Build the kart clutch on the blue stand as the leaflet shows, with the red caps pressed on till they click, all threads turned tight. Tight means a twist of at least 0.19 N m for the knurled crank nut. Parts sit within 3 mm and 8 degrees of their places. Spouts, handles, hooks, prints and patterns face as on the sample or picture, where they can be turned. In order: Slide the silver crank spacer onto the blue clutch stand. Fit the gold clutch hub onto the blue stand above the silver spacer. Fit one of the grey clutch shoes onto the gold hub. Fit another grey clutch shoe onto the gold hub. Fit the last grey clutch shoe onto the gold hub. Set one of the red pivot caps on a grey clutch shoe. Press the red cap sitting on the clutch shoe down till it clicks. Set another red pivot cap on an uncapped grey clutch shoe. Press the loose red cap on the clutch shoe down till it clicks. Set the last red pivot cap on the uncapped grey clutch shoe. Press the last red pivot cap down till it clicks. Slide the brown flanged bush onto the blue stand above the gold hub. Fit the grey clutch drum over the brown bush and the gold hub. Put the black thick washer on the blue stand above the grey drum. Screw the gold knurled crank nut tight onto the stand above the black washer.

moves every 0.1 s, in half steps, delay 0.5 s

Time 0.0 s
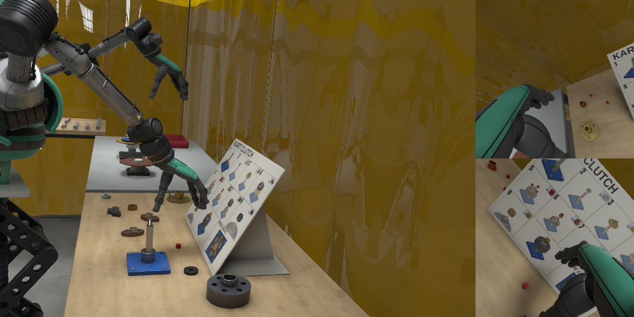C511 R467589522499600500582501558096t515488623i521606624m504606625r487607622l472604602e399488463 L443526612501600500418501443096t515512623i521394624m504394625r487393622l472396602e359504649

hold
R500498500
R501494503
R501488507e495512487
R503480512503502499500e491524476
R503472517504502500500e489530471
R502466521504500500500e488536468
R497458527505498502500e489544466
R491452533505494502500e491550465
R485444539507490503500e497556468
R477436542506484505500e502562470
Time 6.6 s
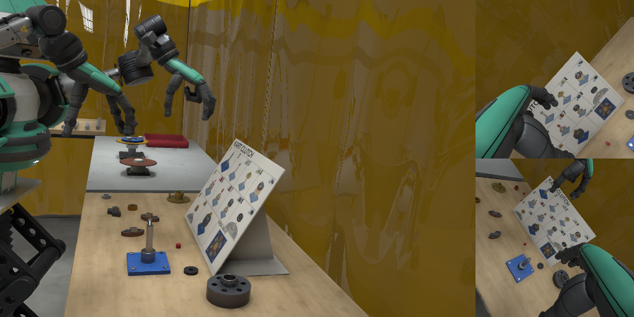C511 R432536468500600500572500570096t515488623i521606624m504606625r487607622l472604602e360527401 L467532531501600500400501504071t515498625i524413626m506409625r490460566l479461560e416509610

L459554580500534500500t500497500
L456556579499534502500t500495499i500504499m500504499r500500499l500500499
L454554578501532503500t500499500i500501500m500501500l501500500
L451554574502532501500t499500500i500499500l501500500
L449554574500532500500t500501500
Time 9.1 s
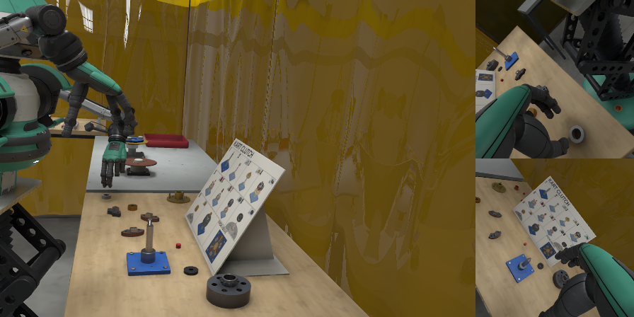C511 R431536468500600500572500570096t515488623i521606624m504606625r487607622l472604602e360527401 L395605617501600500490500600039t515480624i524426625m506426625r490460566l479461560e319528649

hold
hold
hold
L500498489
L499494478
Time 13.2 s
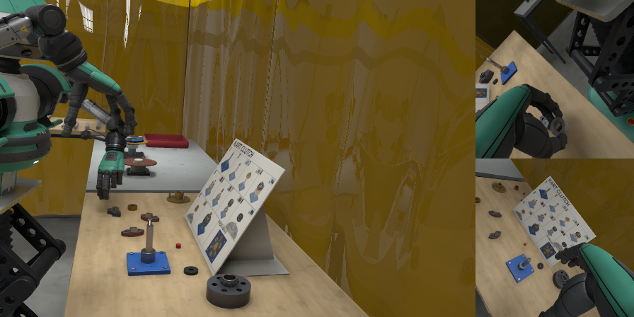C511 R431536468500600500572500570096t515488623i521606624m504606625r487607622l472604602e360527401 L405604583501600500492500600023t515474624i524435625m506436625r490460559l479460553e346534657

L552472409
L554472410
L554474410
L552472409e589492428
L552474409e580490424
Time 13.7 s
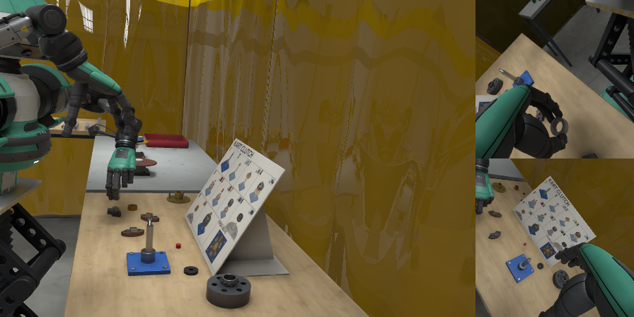C511 R431536468500600500572500570096t515488623i521606624m504606625r487607622l472604602e360527401 L419596558501600500492500600023t515473624i524435625m506436625r490459556l478459551e379538652

L554474410e574490419
L554476410e565492415
L555478408e557492414
L554480410e547492411
L551488416e538498410
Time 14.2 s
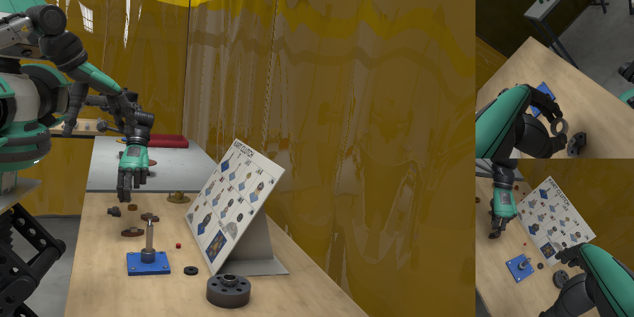C511 R432536468500600500572500570096t515488623i521606624m504606625r487607622l472604602e360527401 L434588533501600500492500600023t515473624i524436626m506436625r490458556l478458551e406538634

L546492427e527498425
L538504440e519504438
L529514460
L516518479
L508514493
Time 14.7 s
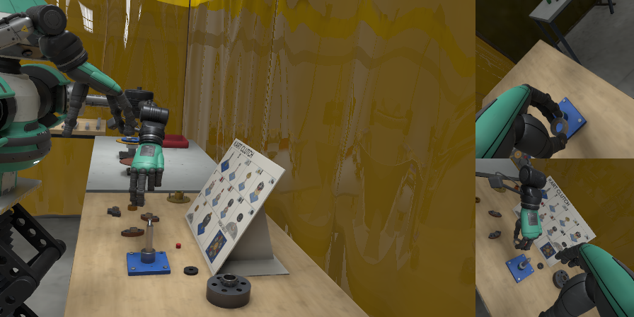C511 R432536468500600500572500570096t515488623i521606624m504606625r487607622l472604602e360527401 L448582508500600500492500600023t515473624i524436626m506436625r490458556l478458551e421535610

hold
hold
L499500502
hold
hold
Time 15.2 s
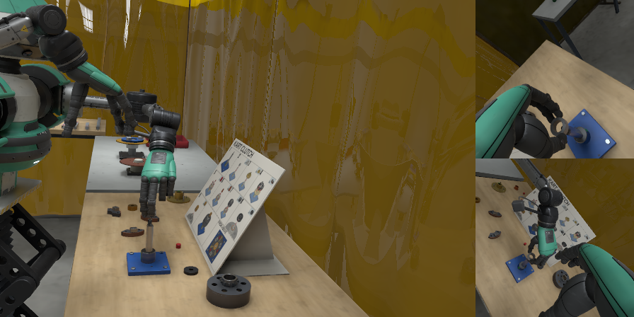C511 R432536468500600500572500570096t515488623i521606624m504606625r487607622l472604602e360527401 L455584496501600500491500600023t515473624i524436626m506436625r490458556l478458551e424537598

L500500500497500501500
L501502503496500505500
L501504503496500505500
L500506500
L500508500
L500510500
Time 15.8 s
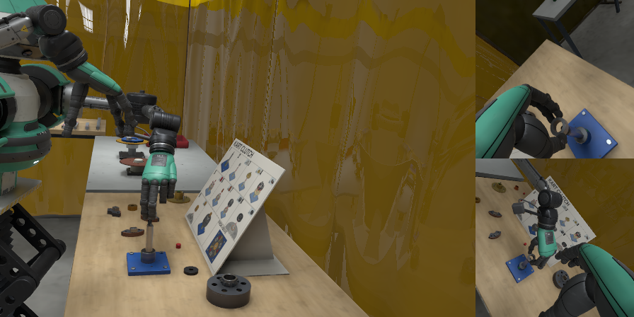C511 R432536468500600500572500570096t515488623i521606624m504606625r487607622l472604602e360527401 L455584496501600499491501600023t515473624i524436626m506436625r490458556l478458551e424538599

L500510500t502488498i499507498r500499500
L498510499
L500510500
L500510500
L500510500
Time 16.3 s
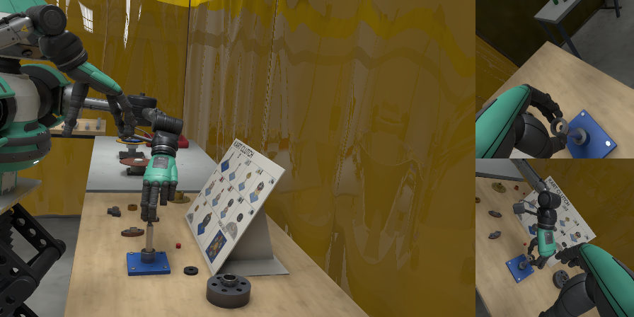C511 R432536468500600500572500570096t515488623i521606624m504606625r487607622l472604602e360527401 L455586496499600497491503600023t515473624i524436626m506436625r490458556l478458551e424540599

L499512502
L499508502
hold
hold
hold
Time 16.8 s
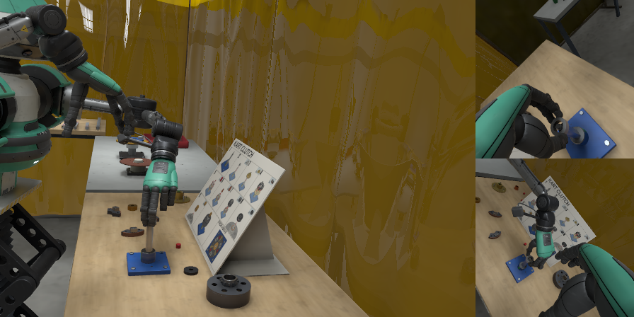C511 R432536468500600500572500570096t515488623i521606624m504606625r487607622l472604602e360527401 L455589496499600497491503600023t516474625i524436626m506436625r490457556l478458551e424541599

Lt500487497
hold
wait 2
L498508499
L498518499
L500528500
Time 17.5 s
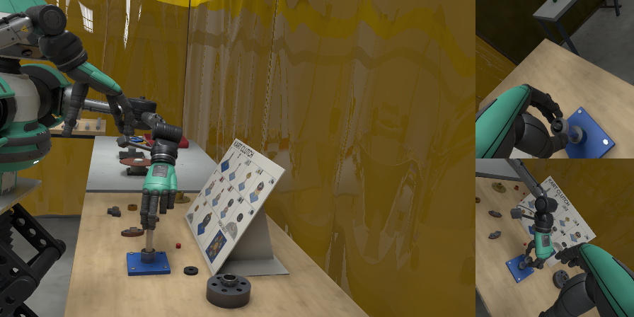C511 R432536468500600500572500570096t515488623i521606624m504606625r487607622l472604602e360527401 L455591496499600497491503600023t516474625i524436626m506436625r490457556l478458551e423542599

L500534500
L499538502e499510497
L499536502
L500530500
L498526499
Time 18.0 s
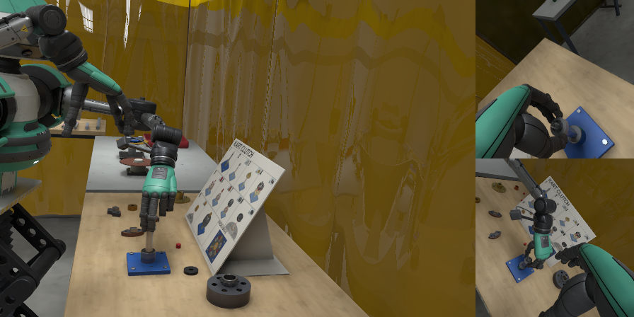C511 R432536468500600500572500570096t515488623i521606624m504606625r487607622l472604602e360527401 L455593496499600497491503600023t516474625i524436626m506436625r490457556l478458551e423544599

L500520500
L500512500
L500506500
hold
hold
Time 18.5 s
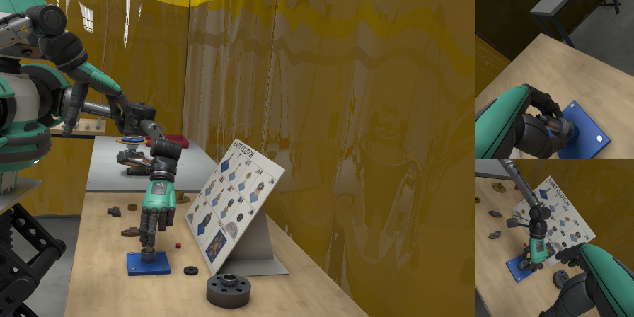C511 R431536468500600500572500570096t515488623i521606624m504606625r487607622l472604602e360527401 L455603496499600497491503600023t516474625i524436626m506436625r490457556l478458551e423547598

R501510492 Lt500490498i499505499m500504499
R502522481 L500498500t500497499i500502499m500501499
R500540465 Lt500501500i500499500m500499500
R502554452 L500494500t500501500i500499500m500499500
R504566443 L500482500t500502500i500498500m500498500
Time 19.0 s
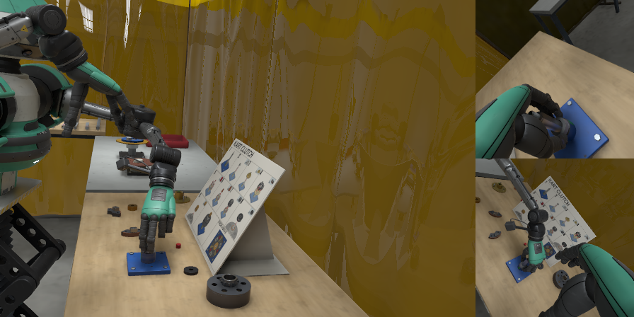C511 R431536468500600500572500570096t515488623i521606624m504606625r487607622l472604602e360527401 L456605496499600497491503600023t516474624i524436626m506436625r490457556l478458551e423548598

R505574436498498499500 L500466500t500502500i500498500m500498500
R505576436 L500444500t500505500i500493500m500494500r500501501l500501501
R504572438 L498426504t500505500i500492500m500492500r500503503l501503503
R502562446 L493414515r500502506l500501504e501458518
R502550457 L487414534r500501504l501501503e496454533
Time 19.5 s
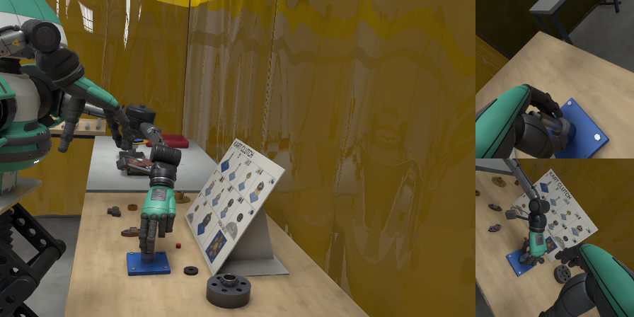C511 R432546460500600500572500570096t515488623i521606624m504606625r487607622l472604602e346525402 L456604496499600497491503600026t515476625i524434626m506434625r490457556l478458551e423547598

R502536470 L477438562500502500500r500500503l501500505e485468561
R502524481 L468470585t500498500i500502500m500502500r500500502e474488583
R500512491 L466494599r500500502l500500504e463500591
L467506602502502501500r500500502l500500502e453506589
R500498500499500502500 L472516601r500500502e446512585
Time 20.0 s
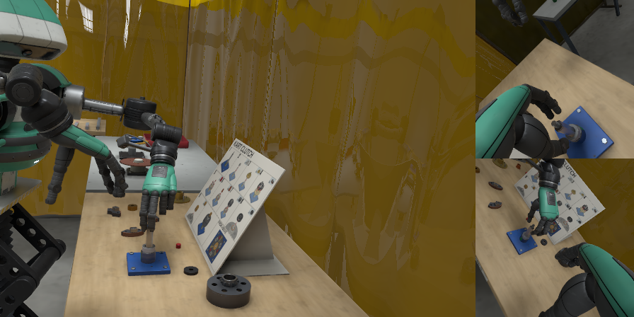C511 R433565444500600500571500570096t515488623i521606624m504606625r487607622l472604602e337524405 L455586498499600497491503600040t515481625i524426626m506426625r490460560l478460554e423538603

R500498500 L478518602r500500502e442508579
L486522603r500500502e438512575
L493518604502502501500e434510569
L499518605e433508560
L501520604502502501500e435506552
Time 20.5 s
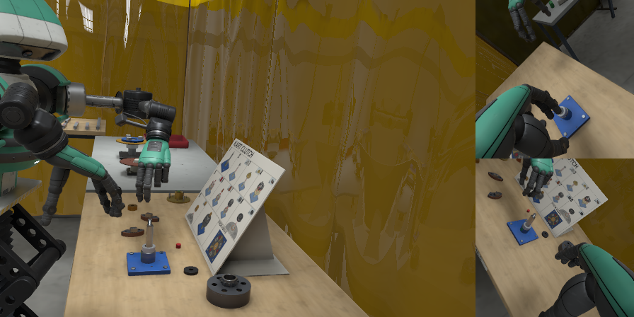C511 R434569440500600500571500570096t515488623i521606624m504606625r487607622l472604602e337524405 L446581522500600497493503600037t515479625i524427626m506427625r490460564l479461559e412537627

L506518604e439500543
L510518605502502501500
L512516604
L513518602502502501500
L516518601
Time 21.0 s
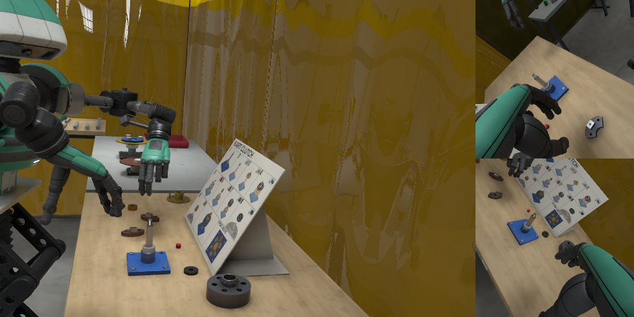C511 R434570440500600500571500570096t515488623i521606624m504606625r487607622l472604602e337524405 L444586550500600498493502600037t515479625i524427626m506427625r490460566l479461559e394540644

L516516601
L516516601
L518518602503502499500
L518518602e484494506
L517518600e489494504
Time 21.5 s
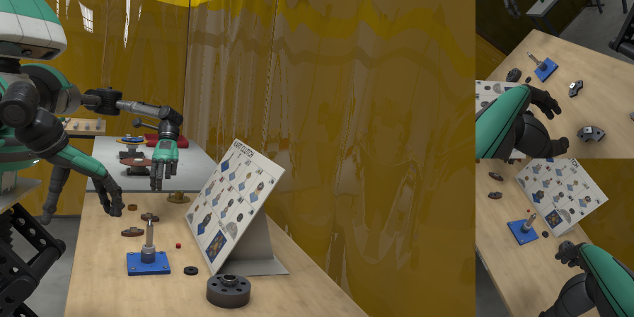C511 R434570440500600500571500570096t515488623i521606624m504606625r487607622l472604602e337524405 L447591578500600498495502600037t515479625i524427626m506427625r490460566l479461559e380540652

L517520600e497500501
L515522594500502500500
L512520580
L511520564
L509518544503500499500
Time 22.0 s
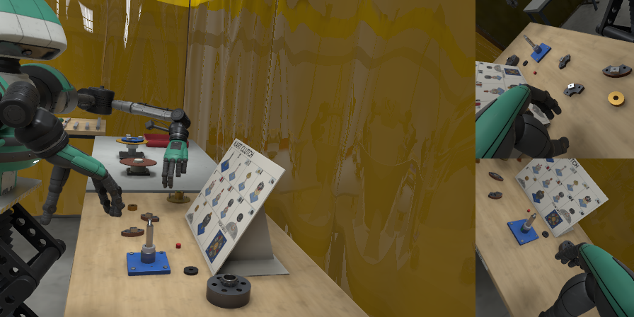C511 R434570440500600500571500570096t515488623i521606624m504606625r487607622l472604602e337524405 L451595606501600499496501600037t515479625i524427626m506427625r490460566l479461559e374539654

L505516528
L502510514
hold
hold
hold
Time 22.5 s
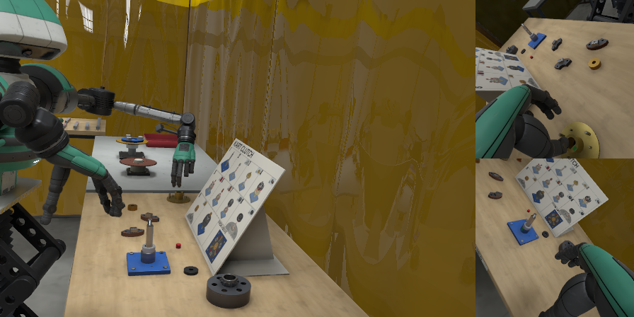C511 R434570440500600500571500570096t515488623i521606624m504606625r487607622l472604602e337524405 L454601628501600499497501600037t515479625i524427626m506427625r490460566l479461559e375541653

L498510499
L498522499
L500530500
L500530500t500497500i500504500m500503500
L500524500t500495500i500506500m500505500
L500516500t500495500i500506500m500505500
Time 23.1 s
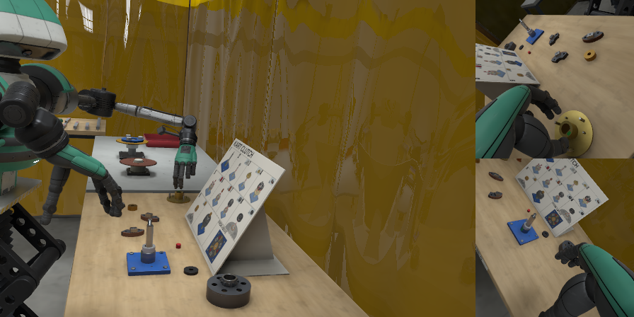C511 R434570440500600500571501570096t515488623i521606624m504606625r487607622l472604602e337524405 L455603631502600500497500600037t515479625i524427626m506427625r490460566l479461559e376542653

Lt500495500i500506500m500505500
Lt500495500i500506500m500505500
Lt500495500i500506500m500505500
Lt500495499i499503499m500502499
L500500500t501485495i498507497m500506497r500500498l500500498
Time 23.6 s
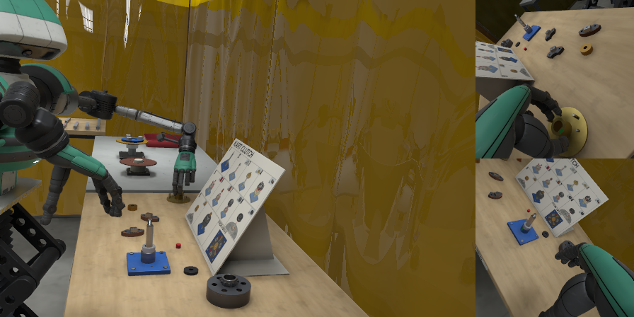C511 R434570440500600500571501570096t515488623i521606624m504606625r487607622l472604602e337524405 L455610631501600500497500600029t515476625i524432626m506431625r490460566l479461559e377544653

Lt502475491i498511496m499510495r500500497
Lt503473490i498513495m499512495r500500497l501500497
Li498514495m499513495r500500497
Lm500513495r500500497l501499498
L500496500r500500497l501499498
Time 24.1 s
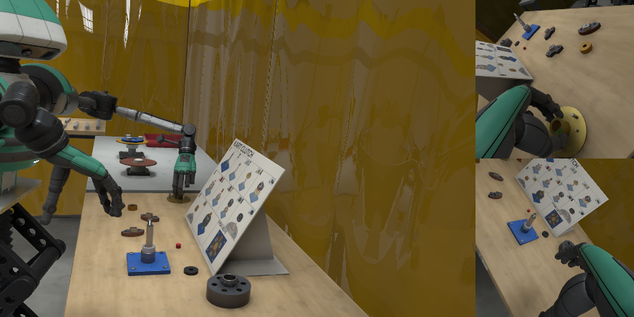C511 R434570440500600500571500570096t515488623i521606624m504606625r487607622l472604602e337524405 L455611630501600500497500600022t515473625i524437626m506435626r490460566l479461559e377544653

L501492498r500500497l500500498
L500480491502498501500l500500498
L499470478502494501500r500499497l500500498
L499464453500484500500
L500460432500476500500l500499498
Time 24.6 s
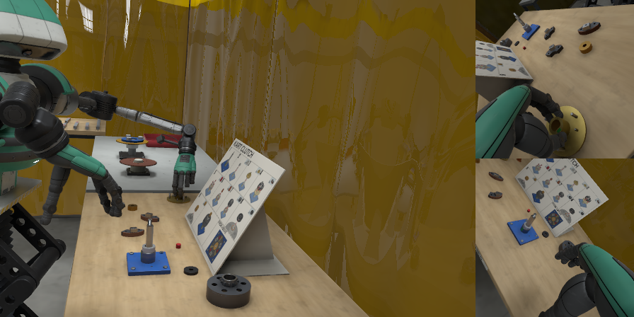C511 R434570440500600500571501570096t515488623i521606624m504606625r487607622l472604602e337524405 L455611630501600500497500600019t515471624i525437625m506436625r490460561l479460555e377544653

L499460414500470500500e476480509
L500462403499466497500r500499499
L499466396498466499500
L499470394498466499500
L499472394500464500500r499499499l500499500
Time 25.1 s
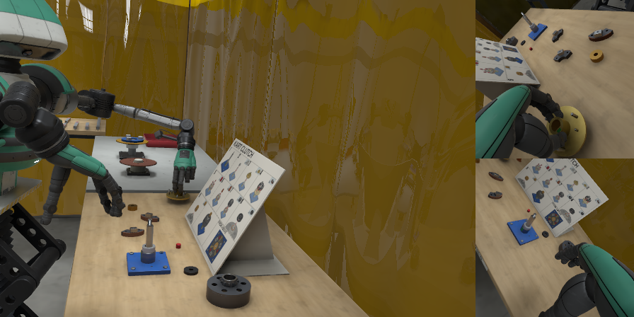C511 R434570440499600500571501570096t515488623i521606624m504606625r487607622l472604602e337524405 L455604621501600500486500599019t515471624i525437625m506436625r490459557l479460552e373542654

L499472394500464500500
L499472394498464499500
L499472394498464499500e544494485
L498474394497464501500e556492477
L499474394498462499500
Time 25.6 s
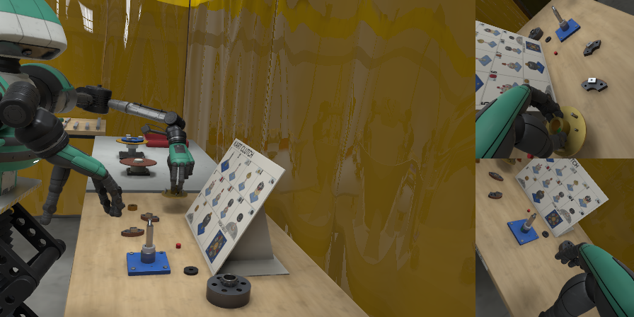C511 R434570440499600500571501570096t515488623i521606624m504606625r487607622l472604602e337524405 L455595594501600501456500590019t515471624i525437625m506436625r490458556l478459551e372539654

L499474394500462500500
L499474394500464500500
L499472394498464499500
L500472397498464499500e586492420
L500474397500462500500e587486410
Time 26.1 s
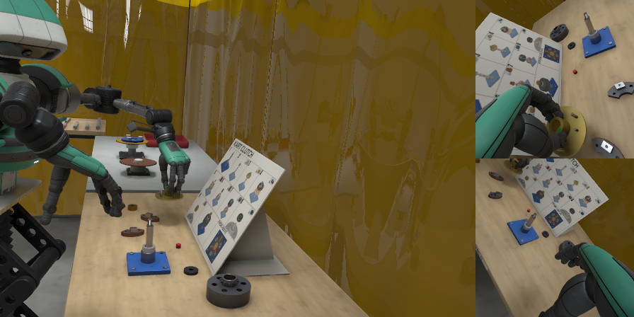C511 R434569440500600500571501570096t515488623i521606624m504606625r487607622l472604602e337524405 L455589565501600500429501570019t515471624i525437625m506436625r490458556l478458551e386538649

L499474394500464500500e583486395
L498478394500464500500e572490383
L500476393498464499500e560486378
L499482394500466500500e547488372
L497486400500468500500e533490374
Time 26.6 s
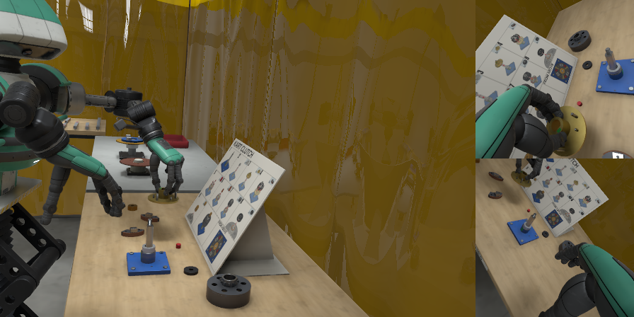C511 R434570440500600500571501570096t515488623i521606624m504606625r487607622l472604602e337524405 L455582537501600500410501543019t515471624i525437625m506436625r490458556l478458551e409537630

L497492413499472497500e519494386
L497504429501476498500e508500409
L497512453500484500500e502504437
L499516473498492499500e500506467
L500510491498496499500
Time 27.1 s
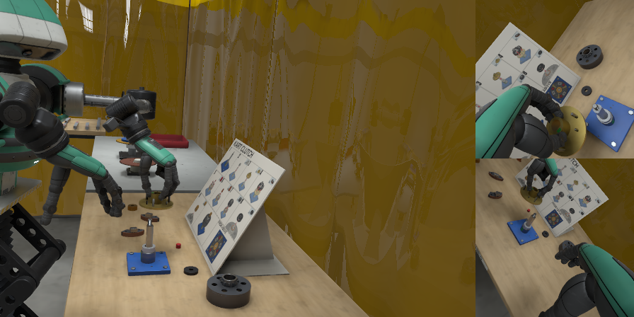C511 R434570440499600500571501570096t515488623i521606624m504606625r487607622l472604602e337524405 L455578508500600500401500512019t515471624i525437625m506436625r490458556l478458551e424534597

hold
L500498500
L500498500
hold
L500498500501500498500
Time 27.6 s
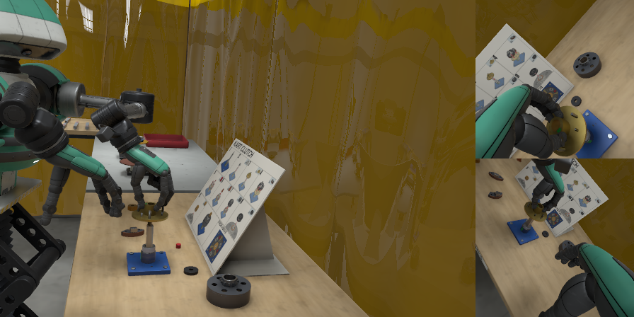C511 R434570440499600500571501570096t515488623i521606624m504606625r487607622l472604602e337524405 L455581496500600500400500498019t515471624i525437625m506436625r490458556l478458551e425535582

L498500499
L498502499503500499500
L498506499
L500508500
L499508502
L499508502
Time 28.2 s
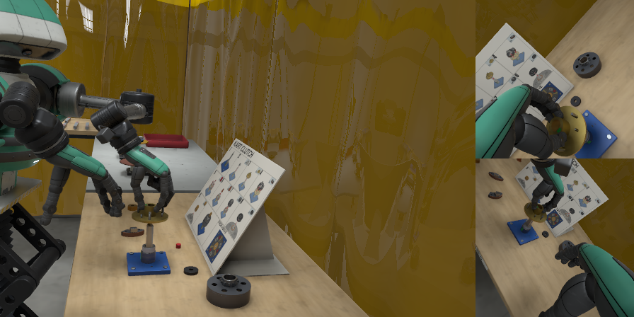C511 R434570440499600500571501570096t515488623i521606624m504606625r487607622l472604602e337524405 L455581496501600500400501498019t515471624i525437625m506436625r490458556l478458551e425535582

L500508500
L500508500
L500508500
L499508502
L499506502
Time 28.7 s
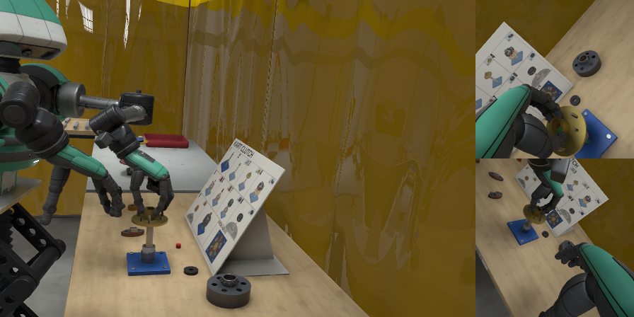C511 R434570440499600500571501570096t515488623i521606624m504606625r487607622l472604602e337524405 L455583496501600501400501498019t515471624i525437625m506436625r490458556l478458551e425536581

L500506500
L500506500
hold
hold
hold
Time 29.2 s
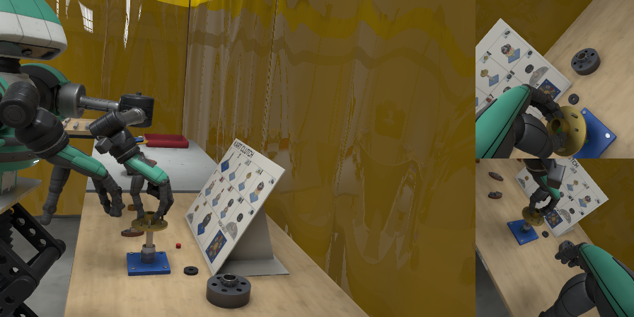C511 R434570440499600500571501570096t515488623i521606624m504606625r487607622l472604602e337524405 L455586496501600501400501498019t515471624i525437625m506436625r490458556l478458551e425538581

L499508502
L500520500
L498528499
L498532499
L500530500
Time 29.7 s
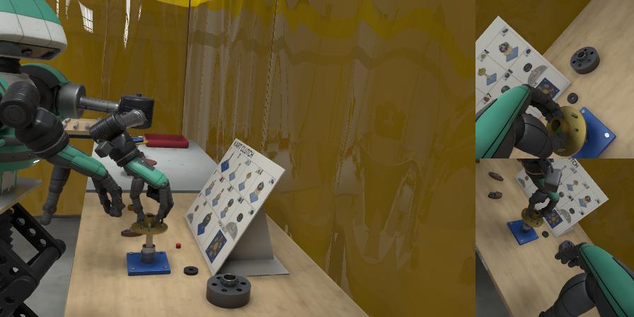C511 R434570440499600500571501570096t515488623i521606624m504606625r487607622l472604602e337524405 L455588496501600501400501498019t515471624i525437625m506436625r490458556l478458551e425538581

L499526502e500506500
L499520502
L500512500
hold
hold
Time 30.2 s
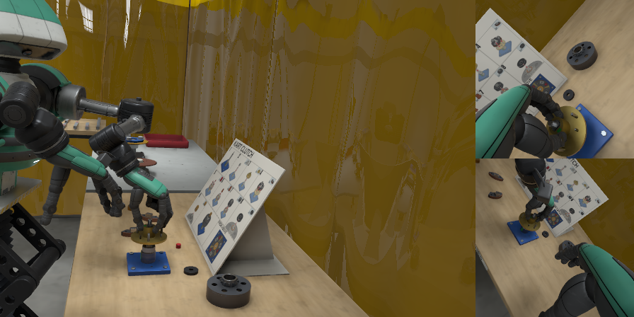C511 R434570440499600500571501570096t515488623i521606624m504606625r487607622l472604602e337524405 L455595496501600501400501498019t515471624i525437625m506436625r490458556l478458551e425542581

hold
Rm500499500
Ri498500500m500485500r500492501l500499501
Ri496500500m500453485r500462496l502480507
Ri495500500m501445465r502437471l505448498
Rm502459453r502447450l507438471
Ri498500500m502483465r502475452l505460452
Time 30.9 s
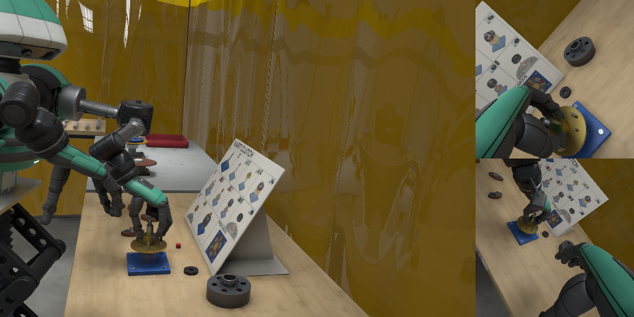C511 R434570440500600500571500570096t515488623i521606624m504606625r487607622l472604602e337524405 L455599496501600501400501498019t516471624i525437625m506436625r490458556l478458551e425543581

Rr501496473l502487464
Rm501499495l500500483
Li497515495r500499500
Rm500500499r500500499l500501497 L498500499t501486496i498507498m500507497
L498498499t500499500i500499500m500501500r500501500
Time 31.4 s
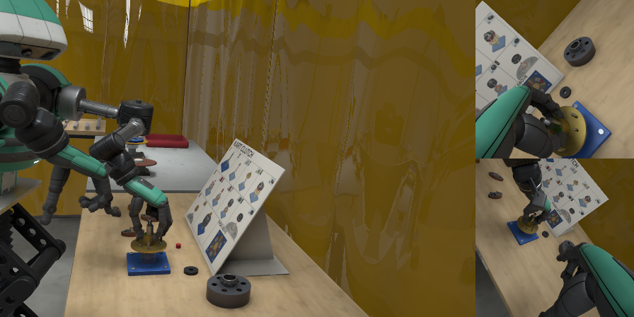C511 R434570440499600500571501570071t515488623i516604624m506545580r489540576l479538578e337524405 L455599496501600501400501498019t516471624i525437625m506436625r490458556l478458551e425543581

Lt500501500m500499500r500501500
L499500502t500501500i500499500m500498500
Lt500501500i500498500m500498500
Rl501500500 Lt500502500i500497500m500498500
R502496505 L500498500t500506500i500493500m500495500r500500503l501502502
R504490515 L500496500t500505500i499494500r500501504l500501503
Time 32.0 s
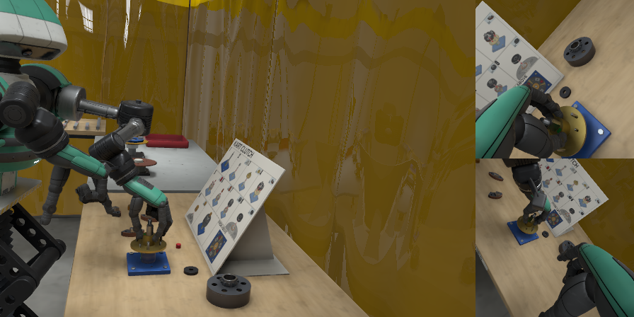C511 R434570440500600500571501570072t515488623i515606624m506544574r490540566l478539560e337524405 L455598496501600501400501498022t515472624i525436626m506435626r490458556l478458551e425543581

R510492531500502500500 L499488502t500503500r500503504l501502505
R515500549500504500500 L500476504i499499500r500501506l500501504
R521510566500506500500t500505501i500495501 L501466518500502500500
R526518580500506500500t500511502i500490502 L501458542498504499500l500500502
R529524587501508498500t500511501i500488501 L499464570500508500500r500500502e499478576
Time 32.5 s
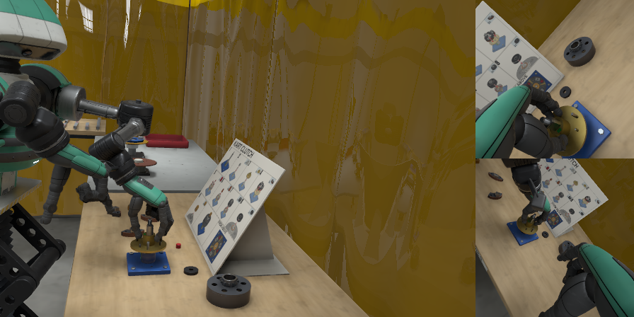C511 R434569442500600500571500570072t515488623i515606624m506544574r490540566l479539560e338524405 L455598496501600501400501498033t515478624i524429626m506429626r490459559l478459553e425543581

R527526591501508498500t500513500i500487500 L499476590500512500500l501500502e491480599
R525528590501508498500t500510500i500489500 L499490600500512500500e481490610
R521530589500508500500t500511500i500488500 L499498605499512502500r500500501e470496611
R517530589500508500500t500512500i500488500 L499504605501512503500e460500609
R513528589501508498500t500511500i500488500 L500508603502512501500e450498607
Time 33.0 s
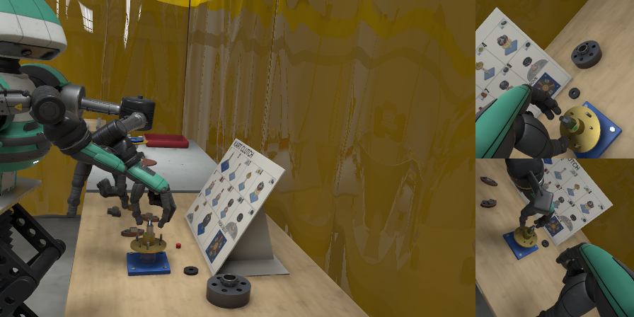C511 R440572460499600500575501566057t515497625i515596626m506544574r490540566l479539560e350525402 L455590505502600501400502501035t515479624i524428626m506428626r490460565l478460558e425539591

R507532591501508498500t500510500i500488500 L498512602500514500500e440500600
R503530591498508499500t500509500i500495500 L498512602500514500500e430502596
R496530591498510499500t500508500i500495500 L500514603499512502500e422502590
R493530589501510498500t501508498i501489497m500500499r500500499l500500499e588544544 L500516603499512502500e415496582
R487530588501508498500t500501500i500498500m499500500 L500514603502512501500
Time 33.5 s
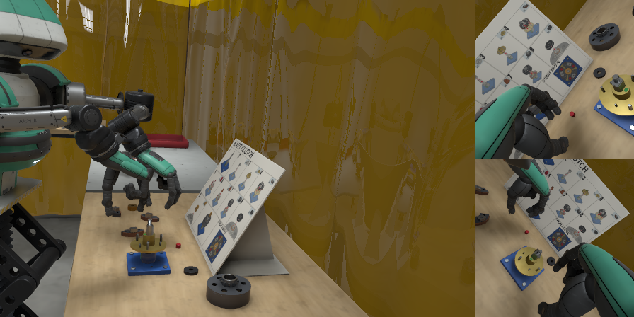C511 R445580484499600500579501561030t515515625i515576625m506544574r490540566l479539560e374534402 L455590533502600501401502513035t515479624i523428626m506428626r490460566l479460559e415538621

R482530588500508500500t500505499i500496499m499500500 L501512604502512501500
R478530589500508500500t501514497i501489497m500500498r500501498l500500498 L506514604499512502500
R476532588500508500500t499500500i499503500m501500500r500500501l500500501 L513516602499512502500
R477534584500508500500t499495501r500500501 L518514600500512500500
R480534579501506498500i499509502m500500502e548538579 L523514600500514500500
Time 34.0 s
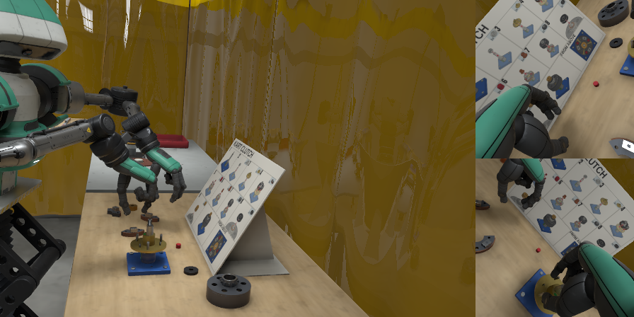C511 R444589508500600500584500554012t516527624i516564624m506544574r490540566l479539559e399547413 L454593561502600501403502525035t515479624i523428626m506428626r490460566l479460559e394537644

R481532566501506498500e537530569 L531514597500514500500
R484530554500506500500 L539514594500512500500
R489530539500504500500 L550514588500512500500
R495526522 L560512582502514501500
R496518509 L567512574503514499500e538498489
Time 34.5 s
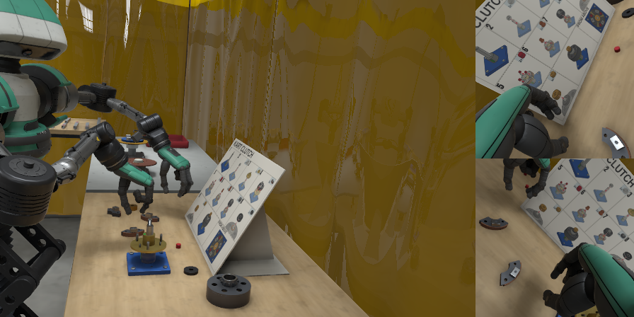C511 R438597531500600500588500548013t515527624i515567625m507544574r490540566l478539560e416560434 L458597588501600500407501536035t515479624i523428626m506428626r490460566l479460559e373537655

L575512567501512498500
L580512560500512500500
L580514556500512500500
L574510549501512498500
L562508543503510499500
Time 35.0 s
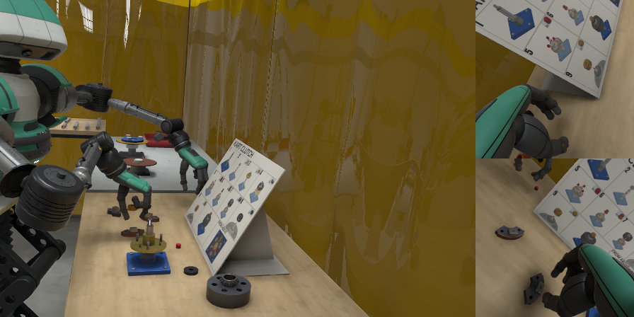C511 R435605541500600500589500545015t515526624i516568625m506544575r490540566l478539560e419565444 L472601612501600500412501547035t515479624i523428626m506428626r490460566l479460559e374537654

L548506535503506499500
L535504525501504498500
L519502515
hold
hold
